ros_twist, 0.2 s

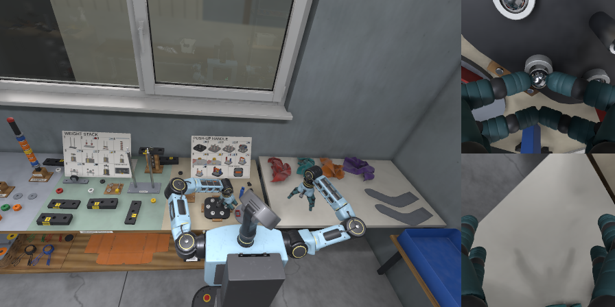R 378 -382 207, -1 0 -100, 65 76 -1, 112, tips 19 -66 131, 19 66 131, -19 66 131, -19 -66 131. L 494 7 21, 17 -17 -97, 71 71 0, 11, tips 19 14 109, 19 -13 109, -19 -5 107, -19 6 108. Base. Camera -457 186 1236, 76 -12 -64, -7 -99 10

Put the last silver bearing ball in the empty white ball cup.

right_twist: {linear: {x: 0.000, y: 0.000, z: 0.000}, angular: {x: 0.00, y: 0.00, z: 0.00}}
right_gripper: {position: 0.112}
right_thumb: {thumb_x: 0.000, thumb_y: 0.000, thumb_z: 0.000}
right_index: {index_x: 0.000, index_y: 0.000, index_z: 0.000}
right_middle: {middle_x: 0.000, middle_y: 0.000, middle_z: 0.000}
right_ring: {ring_x: 0.000, ring_y: 0.000, ring_z: 0.000}
left_twist: {linear: {x: 0.000, y: 0.000, z: 0.000}, angular: {x: 0.00, y: 0.00, z: 0.00}}
left_gripper: {position: 0.014}
left_thumb: {thumb_x: 0.000, thumb_y: 0.021, thumb_z: 0.007}
left_index: {index_x: 0.000, index_y: -0.028, index_z: 0.011}
left_middle: {middle_x: 0.000, middle_y: -0.021, middle_z: 0.008}
left_ring: {ring_x: 0.000, ring_y: 0.021, ring_z: 0.008}
cmd_vel: {linear: {x: 0.000, y: 0.000}, angular: {z: 0.00}}
